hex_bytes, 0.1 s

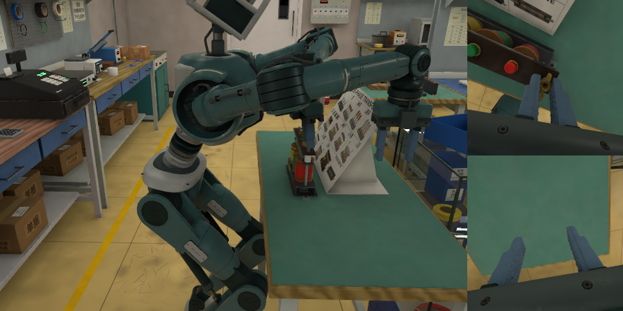R 361 328 820, 0 100 0, 100 0 -3, 55. L 206 366 1006, 13 99 3, 19 0 -98, 14. Base. Camera 525, 0 37 93, 100 0 0

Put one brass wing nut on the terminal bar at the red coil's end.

8008008008008008008107F580881A800800800EDA800800800
